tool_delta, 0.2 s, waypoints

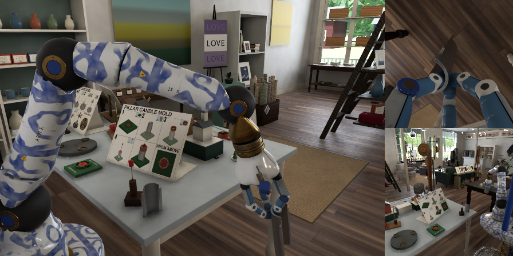R 163 362 518, 33 94 -2, -80 29 52, 0, tips 0 -10 148, 4 3 146, -4 3 145. Base. Camera 586, 0 31 95, 100 1 0

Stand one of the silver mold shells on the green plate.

R500501499500500500500t500514493i497491497m501490497 B503549499
